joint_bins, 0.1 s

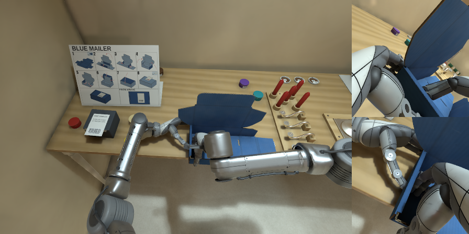R joints 80 9 -82 91 51 -77 107, 576 226 41, -21 20 -96, 98 -1 -22, 74, tips 11 6 133, 24 95 135, 6 97 135, -11 97 131. L joints 37 44 -21 67 128 -72 -1, 660 236 53, -43 -87 -24, -89 45 -1, 89, tips 10 1 134, 24 -104 135, 6 -105 135, -11 -105 131. Torso joints 597. Base. Camera 253 273 743, 59 5 -81, 7 -100 -1

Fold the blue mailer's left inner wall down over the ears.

126 129 129 128 132 132 119 173 128 128 128 128 128 128 128 128 128 128 128 128 128 128 128 128 128 128 128 184 128 128 128 128 128 128 128 128 128 128 128 128 128 128 128 128
